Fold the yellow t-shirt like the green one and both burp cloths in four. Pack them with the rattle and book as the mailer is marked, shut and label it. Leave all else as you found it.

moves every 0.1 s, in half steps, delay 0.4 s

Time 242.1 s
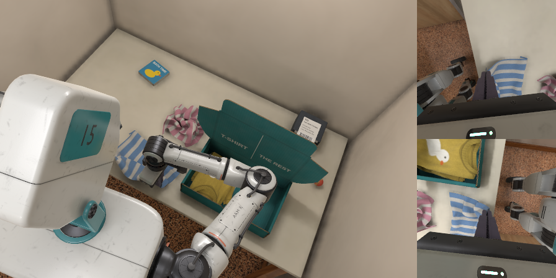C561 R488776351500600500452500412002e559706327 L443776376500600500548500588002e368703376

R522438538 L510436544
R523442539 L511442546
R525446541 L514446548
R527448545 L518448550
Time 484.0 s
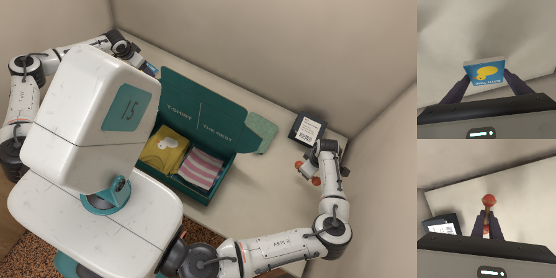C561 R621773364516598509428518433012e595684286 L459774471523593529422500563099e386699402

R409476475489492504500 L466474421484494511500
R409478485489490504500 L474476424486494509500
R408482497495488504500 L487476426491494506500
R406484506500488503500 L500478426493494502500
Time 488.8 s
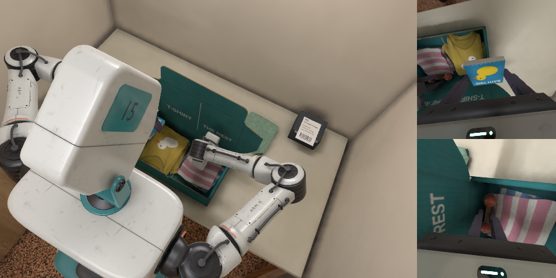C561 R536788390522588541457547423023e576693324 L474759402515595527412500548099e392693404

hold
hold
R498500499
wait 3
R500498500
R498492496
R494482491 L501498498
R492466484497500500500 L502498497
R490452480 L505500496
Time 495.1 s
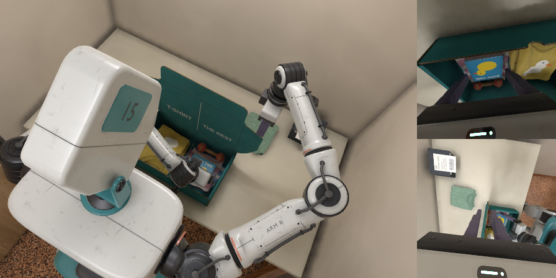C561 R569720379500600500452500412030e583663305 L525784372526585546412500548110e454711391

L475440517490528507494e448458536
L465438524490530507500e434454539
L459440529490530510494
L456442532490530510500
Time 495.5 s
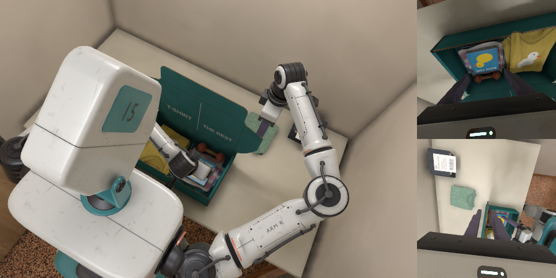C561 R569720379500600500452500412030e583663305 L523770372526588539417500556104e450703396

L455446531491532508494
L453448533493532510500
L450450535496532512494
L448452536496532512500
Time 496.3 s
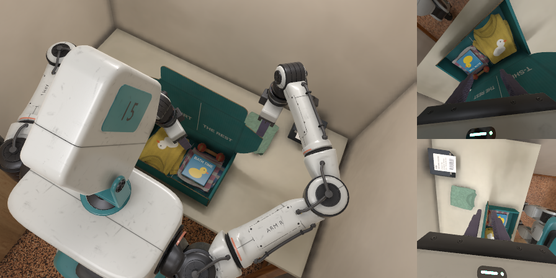C561 R569720379500600500452500412030e583663305 L504747384526595516451499587080e421688406

L446462542496532512494
L450464540497532510500e465484494
L453466540500532510494e475482494
L455466541503532512500e484484495
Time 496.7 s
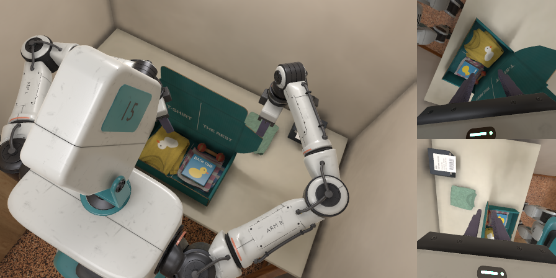C561 R569720379500600500452500412030e583663305 L492737393522597507474499596068e407684407

L458468544506532512494e488486496
L460468545507532510500e486482495
L461472546507532510494
L467476548507532510500
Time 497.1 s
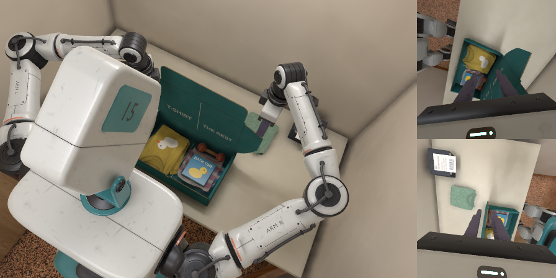C561 R569720379500600500452500412030e583663305 L481728402515599501498499600056e398681405

L480482547507530510494
L490488547506528509500e513480499
L502496554500524507494e524476501
L513500559495520506500e539486504
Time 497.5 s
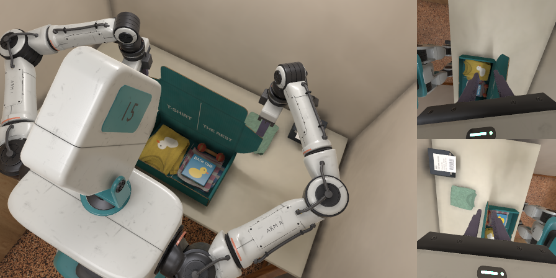C561 R569720379500600500452500412030e583663305 L472722412508600503523495597044e395677404

L518502553494514505500
L518502540496508505500
L509502522499504502500
hold
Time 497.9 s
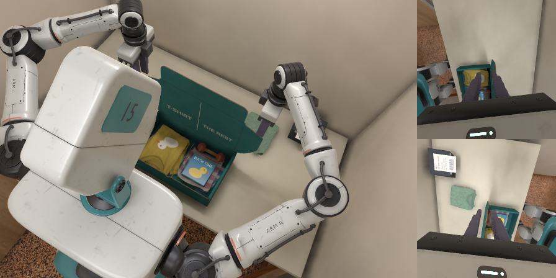C561 R569720379500600500452500412030e583663305 L471719426502600502544498590032e401673405

L502500501501500498497
L502500501503500500497
L500500500502500501497
L500500500500500500500
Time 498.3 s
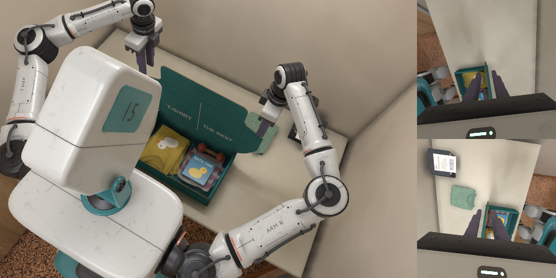C561 R569720379500600500452500412030e583663305 L473720431500600499548501588032e406673405

hold
hold
R502500501
R502500504 L502500501 B499500500
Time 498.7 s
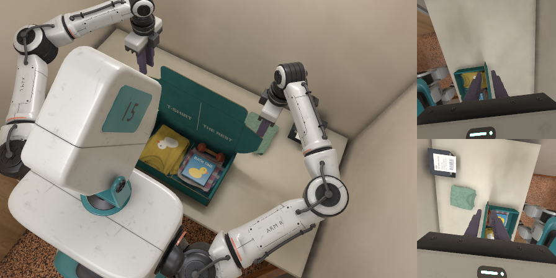C561 R569720379500600500452500412030e583663305 L473720431500600500548500588029e406673405

R502500507 L504500505 B497500500
R506500509 L506500509 B494500500
R508500513 L506500512 B492500500
R508500516 L508500516 B491500500
R509498519 L510500520 B489500500
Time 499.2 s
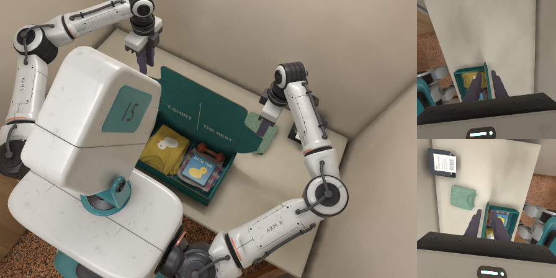C561 R569720379500600500452500412030e583663306 L474720431500600500548500588029e406673405

R512500521 L513500522 B488500500
R512500524 L512498524 B487500500
R513500527 L514500525 B486500500
R515500526 L515502526 B485500500
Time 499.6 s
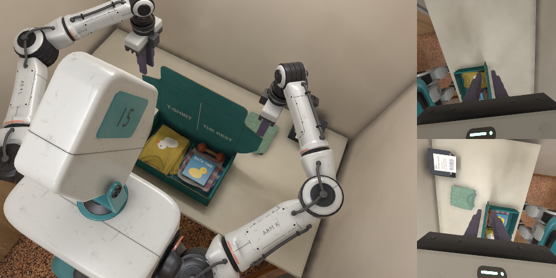C561 R569720379500600500452500412030e580663305 L474720431500600500548500588029e408673402

R515500526 L514500528 B484500500
R514498528e479494525 L514498528 B485500500
R514498525 L514500525 B485500500
R514500525 L514500525 B486500500
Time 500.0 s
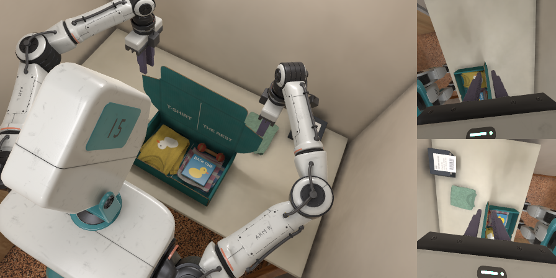C561 R569720379500600500452500412030e575664305 L474720432500600500548501588029e410673397

R512502524 L512500524 B487500500
R512500521 L512500521 B488500500
R511500518 L509500519 B490500500
R508500516 L508500516 B492500500
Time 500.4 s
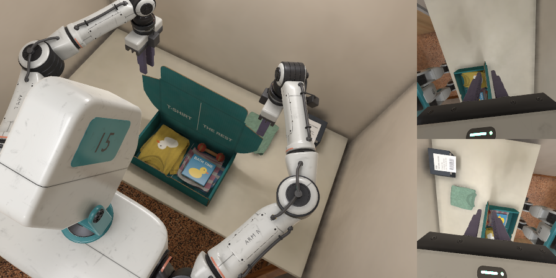C561 R569720379500600500452500412030e567664305 L474720431500600500548500588029e414672391

R506500512 L508500513 B493500500
R506502509 L504500508 B495500500
L502500504
R500500503
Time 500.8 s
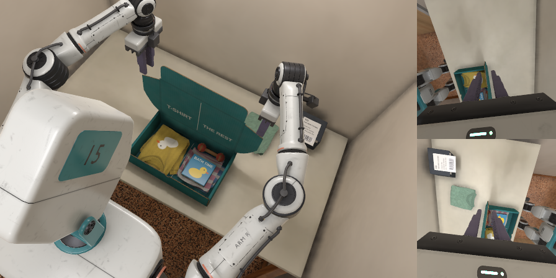C561 R569720379500600500452500412030e561665305 L473720431500600500548500588029e418672385

L502502501
hold
hold
hold
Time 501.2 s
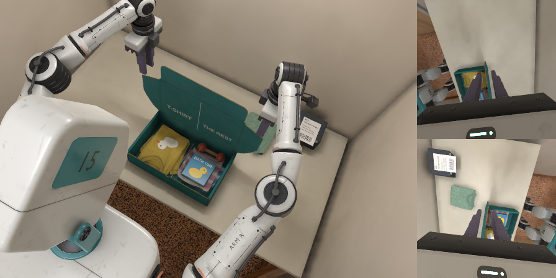C561 R569720379500600500452500412030e557666306 L473720431500600500548500588029e421671382

hold
R496508499500500500496 L500508497500500500497
R491518496 L499518492500500500494
R491530496500500500494 L499528492
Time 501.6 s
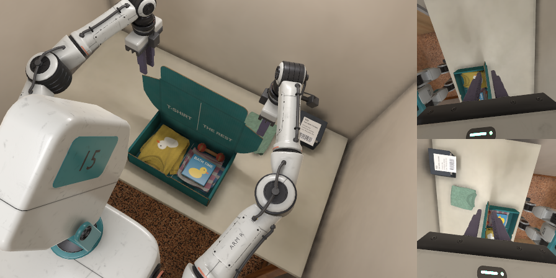C561 R569720379500600500452500412030e557666306 L474720431500600500548500588029e421672382

R494538498499502502494 L499536494500500500494
R498540499499502502494 L500542497500500500494
R500540500500500500494 L500542500500500500494
R500534500501498498495 L500534500
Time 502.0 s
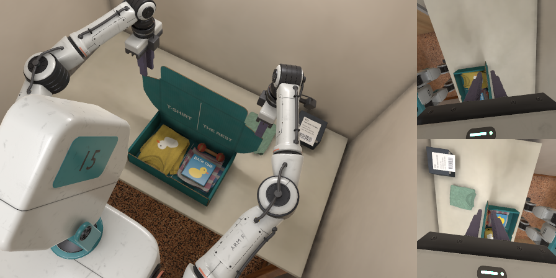C561 R568722379500600500452500412024e559666305 L474723430500600500548500588023e419673383

R500524500500500500500 L500522500
R500512500 L500512500
R500502500
hold
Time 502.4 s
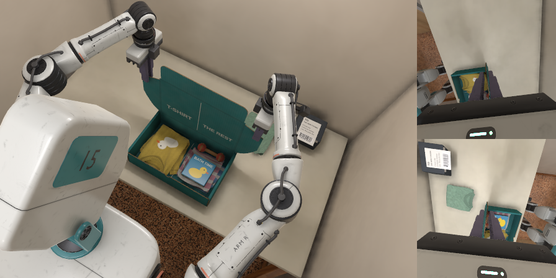C561 R568732378500600500452500412013e562671304 L474732430500600500548500588013e415678384

hold
R500500500500500500497 L500500500500500500497
R500500500500500500496 L500500500500500500496
hold
hold
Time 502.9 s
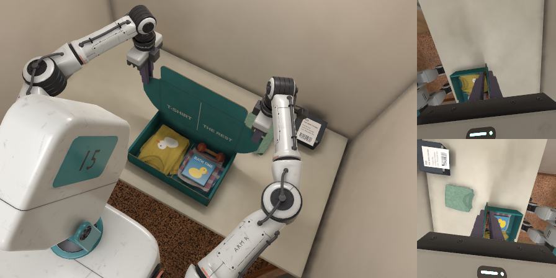C561 R568734378500600500452500412013e562672304 L474734430500600500548500588013e415679384

R500500500500500500497 L500500500500500500497
hold
R500500500500500500497 L500500500500500500497
hold
hold
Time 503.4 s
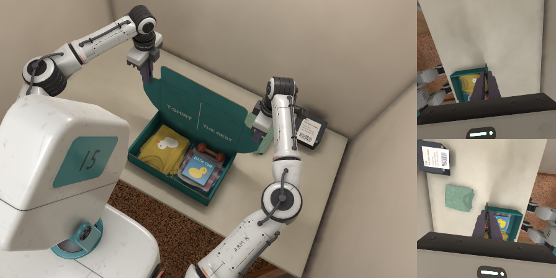C561 R568734378500600500452500412003e562672304 L474734430500600500548500588002e415679384

R500500500500500500508 L500500500500500500508
R500500497500502500500 L500500497500498500500
R498500496500510500500 L498500496500490500500
R496500492500518500500 L496500492500482500500
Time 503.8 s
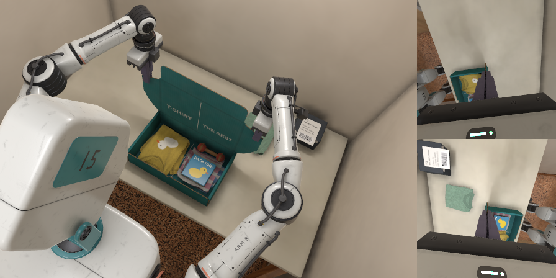C561 R568734378500600500452500412002e562672304 L474734430500600500548500588002e415679385

R493500490499526502500 L496500489500474500500
R491500488499530502500e506492492 L495500486498470499500
R491500488499532502500e506488489 L496500485497468500500
R489500487500534500500 L496500485497466500500
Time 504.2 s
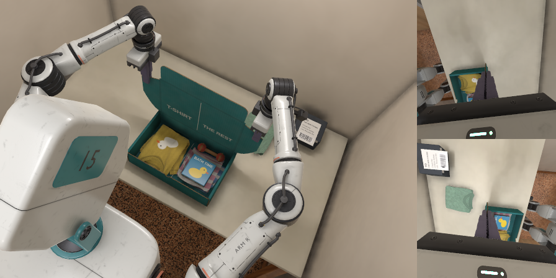C561 R567734378500600501445501416002e563672302 L473734429500600501541499591002e413680385

R488500489500534500500 L497500483500464500500e484494501
R487500491499534502500 L497500483500464500500
R486500492497536500500 L499500484499466502500
R486500492497536500500 L501498486497466500500
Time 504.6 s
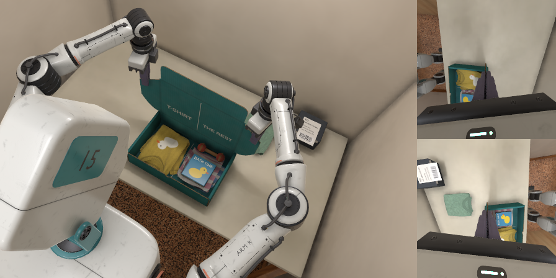C561 R565734375500600501427501432002e565670299 L472734426500600500518500598002e411680385

R486500492499534502500 L502500484500466500500
R485500494500534500500 L502500484500466500500
R485500494500534500500 L503500485498466499500
R485500497499534502500e497488498 L506500485498466499500
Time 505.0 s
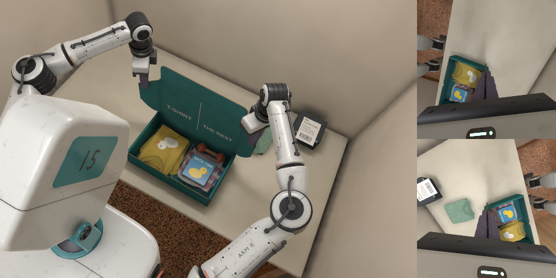C561 R562734373500600500412500453002e566669298 L472734423500600500492500600002e408679385

R485500497499534502500e496490502 L506498485500466500500
R484500498500534500500e497494500 L508498486500466500500
R484500498500534500500 L508500486500466500500
R483500500499534502500 L508500486498466499500
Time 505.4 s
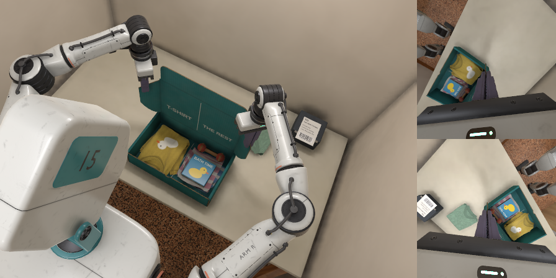C561 R559734372500600500403500478002e566668297 L473734419500600500466500594002e407680386

R484500501499534502500 L509498487498466499500
R484500501500534500500 L511498488500466500500e506494499
R486500502500534500500 L511500488500466500500e506492499
R485500504500534500500 L511500488500466500500
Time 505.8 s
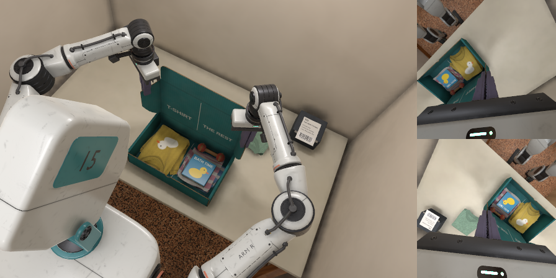C561 R556734372500600500400500504002e566667297 L474734416500600500443500582002e407680386

R486500505500534500500 L513500489500466500500
R485500507500534500500 L513498492500466500500
R487500508502534501500 L513498492498466499500
R487500508502534501500 L513500492498466499500
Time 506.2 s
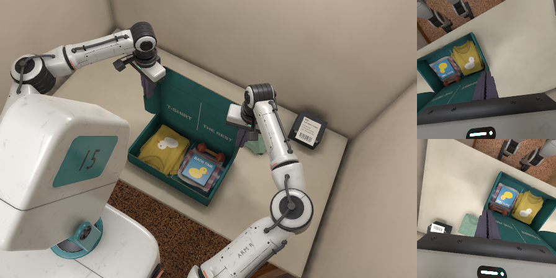C561 R553734372500600500404500526002e565666298 L476734414500600500426500567002e408679386

R487500508500534500500 L515500493500466500500
R488500509500530500500e488492509 L514500495500470500500
R492500507500524500500e491494506 L510500497500476500500
R494500505500518500500e494496501 L507500498500482500500
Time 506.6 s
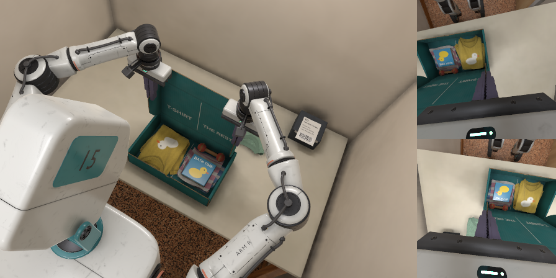C561 R550734373500600500414500551002e564665299 L479734412500600500411500545002e410679385

hold
hold
R500500500500500500540
R500500500500500500540
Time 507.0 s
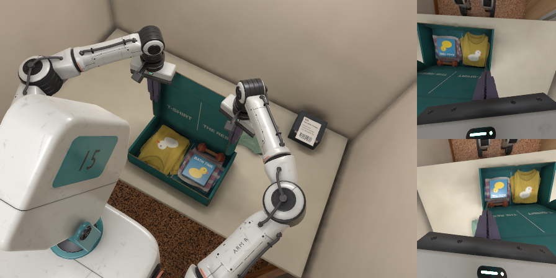C561 R547734375500600500426500567002e561664301 L482734411500600500403500526002e412679385

R500500500500500500540
R500500500500500500540
R500500500500500500540
R500500500500500500533
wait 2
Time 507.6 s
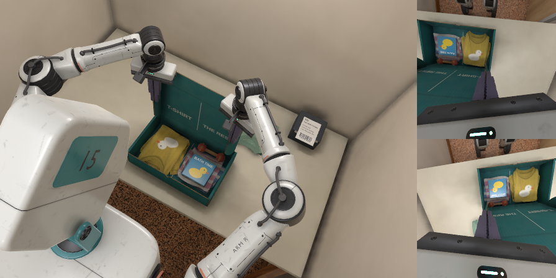C561 R547734375500600500427500569002e561664301 L482734411500600500403500524002e413679385

hold
hold
hold
hold
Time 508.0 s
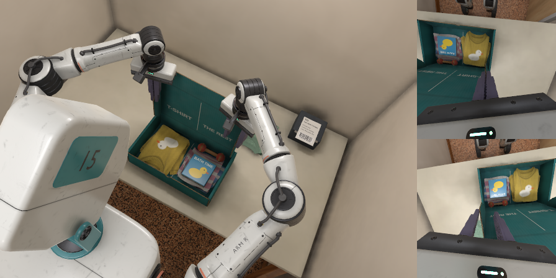C561 R547734375500600500427500569042e561664301 L482734411500600500403500524002e413679385

R499500502500502500540
R499500502500502500540
R498500499500500500534
hold
hold
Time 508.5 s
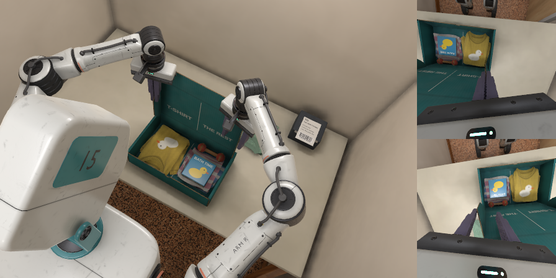C561 R547734375500600500427500569056e561664301 L482734411500600500403500524002e413679385

hold
hold
hold
R500500500500500500497
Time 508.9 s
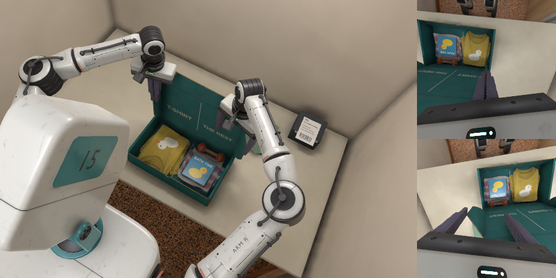C561 R547734375500600500428500569111e561664301 L482734411500600500403500524002e413679385

hold
R500500500500500500496
hold
R500500500500500500497
hold
R500500500500500500497
hold
R500500500500500500497
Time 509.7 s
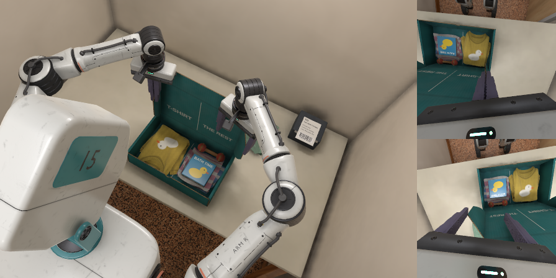C561 R547734375500600500428500569104e561664301 L482734411500600500403500524002e413679385

hold
R499500502500500500497
hold
R500500500500500500497
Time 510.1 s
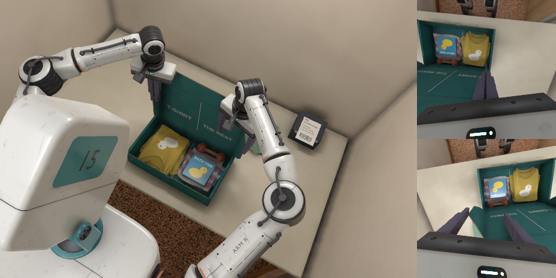C561 R547734375500600500428500569099e561664301 L482734411500600500403500524002e413679385

hold
R502500501500500500497
hold
R499500502500500500497
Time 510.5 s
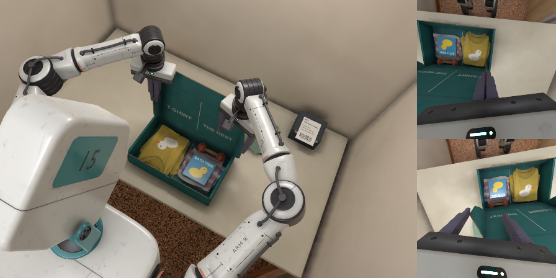C561 R547734375500600500428500569093e561664301 L482734411500600500403500524002e413679385

hold
R500500500502500501497
hold
R500500500500498500497
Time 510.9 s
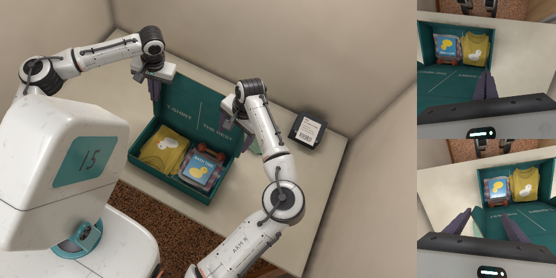C561 R547734375500600500428500569087e561664301 L482734411500600500403500524002e413679385

hold
R499500502500500500497
hold
R500500500500500500497
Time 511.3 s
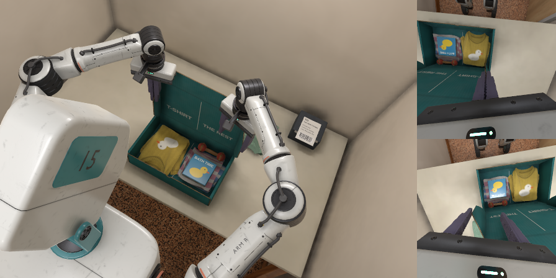C561 R547734375500600500428500569081e561664301 L482734411500600500403500524002e413679385

hold
R500500500500500500497
hold
R500500500500500500497
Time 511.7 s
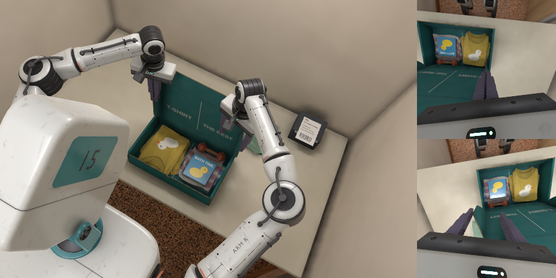C561 R547734375500600500428500569076e561664301 L482734411500600500403500524002e413679385

hold
R500500500500500500497
hold
R502500501500500500497
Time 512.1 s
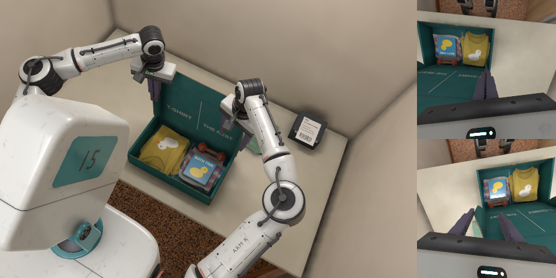C561 R547734375500600500428500569070e561664301 L482734411500600500403500524002e413679385

hold
R500500500500500500497
hold
R499500502500500500497
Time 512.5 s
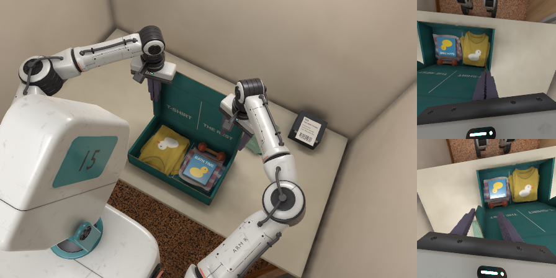C561 R547734375500600500428500569064e561664301 L482734411500600500403500524002e413679385

hold
R500500500502500501497
hold
R500500500500500500497
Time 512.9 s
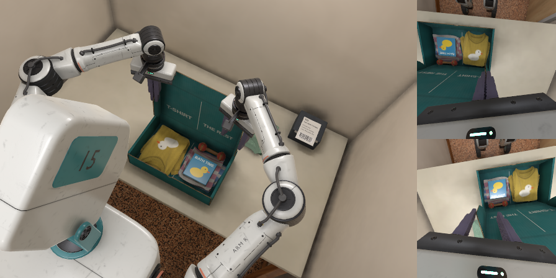C561 R547734375501600500428500569058e561664301 L482734411500600500403500524002e413679385

hold
R499500502500500500497
hold
R500500500500500500497
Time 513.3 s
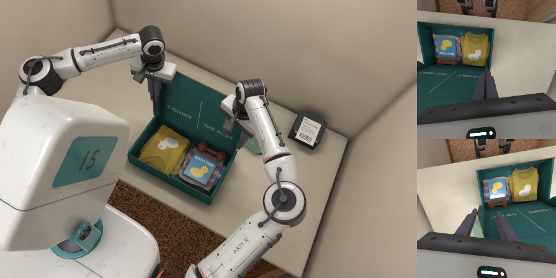C561 R547734375500600500428500569053e561664301 L482734411500600500403500524002e413679385

hold
R500500500500500500497
hold
R500500500500500500497
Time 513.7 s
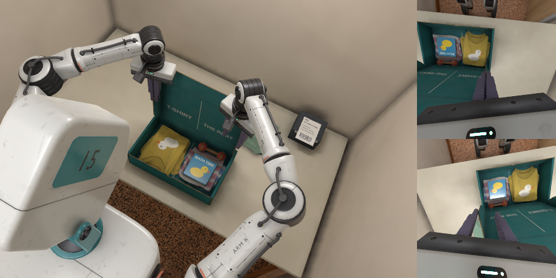C561 R547734375500600500428500569047e561664301 L482734411500600500403500524002e413679385

hold
R500500500500500500497
hold
R500500503499500502497
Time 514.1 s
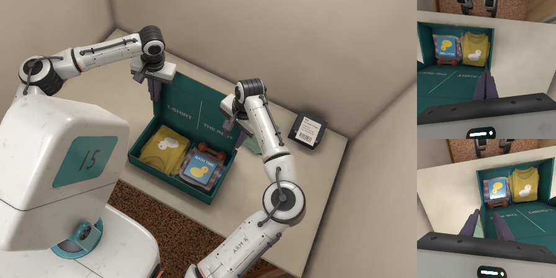C561 R547734375500600500428500569041e561664301 L482734411500600500403500524002e413679385

hold
R500500500500500500497
hold
R500500500500500500497
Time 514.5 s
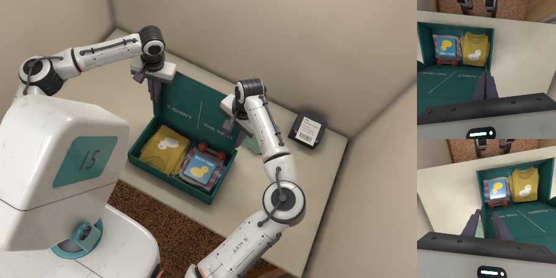C561 R547734375500600500428500569035e561664301 L482734411500600500403500524002e413679385

hold
R500500503502500501497 L503500502 B499500500
R502502507 L505500506 B497500500
R506502512500500500497 L507500510 B494500500
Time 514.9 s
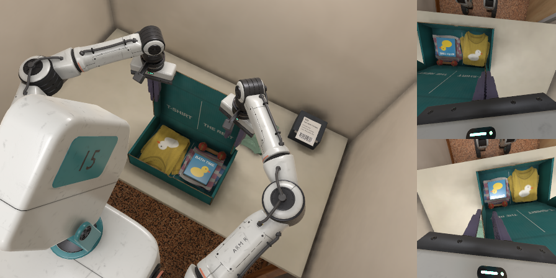C561 R547733375500600500428500569030e561664302 L482734411500600500403500524002e413679385

R508500516 L509500514 B491500500
R510500520500500500497 L511500518 B489500500
R512500521 L513500522 B487500500
R514500525501500498497 L515500523 B486500500
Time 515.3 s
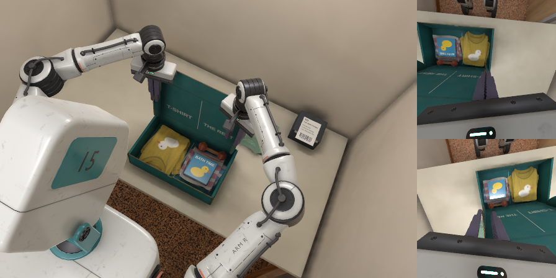C561 R547734375500600500428500569024e560665301 L482734411499600500403500524002e414679383

R512500524 L515500523 B486500500
R512500524500500500497 L515500523 B487500500
R512500521 L513500522 B488500500
R510500520502500501497 L511500518 B490500500
